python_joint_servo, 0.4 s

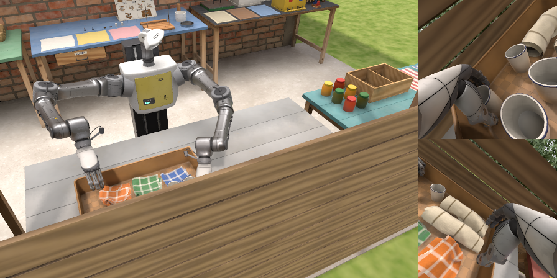R joints 99 84 -96 79 -79 53 -165, 696 -433 208, 0 0 -100, 100 0 0, 75, tips 11 5 134, 25 96 135, 7 97 136, -11 97 132. L joints 90 26 -88 45 -89 39 -164, 841 -25 60, 11 -5 -99, -90 42 -12, 74, tips 11 -5 134, 26 -95 135, 6 -96 136, -12 -96 132. Torso joints 566. Base. Camera 1764 -417 1188, -71 33 -62, 42 91 0
right.servo_j([1.723, 1.474, -1.680, 1.381, -1.378, 0.918, -2.883])
right.gripper.move(0.075)
right.move_thumb(0.011, 0.005, 0.134)
right.move_index(0.025, 0.096, 0.135)
right.move_middle(0.007, 0.097, 0.136)
right.move_ring(-0.011, 0.097, 0.132)
left.servo_j([1.575, 0.458, -1.531, 0.783, -1.554, 0.675, -2.857])
left.gripper.move(0.074)
left.move_thumb(0.011, -0.005, 0.134)
left.move_index(0.026, -0.095, 0.135)
left.move_middle(0.006, -0.096, 0.136)
left.move_ring(-0.012, -0.096, 0.132)
torso.move(0.566)
base.move(0.000, 0.000, 0.000)

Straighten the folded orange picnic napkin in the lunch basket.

right.gripper.move(0.076)
right.move_thumb(0.011, 0.004, 0.134)
right.move_middle(0.007, 0.096, 0.135)
left.servo_j([1.594, 0.472, -1.527, 0.798, -1.549, 0.694, -2.852])
left.move_thumb(0.011, -0.006, 0.134)
left.move_index(0.025, -0.096, 0.135)
left.move_middle(0.006, -0.097, 0.136)
left.move_ring(-0.012, -0.097, 0.132)
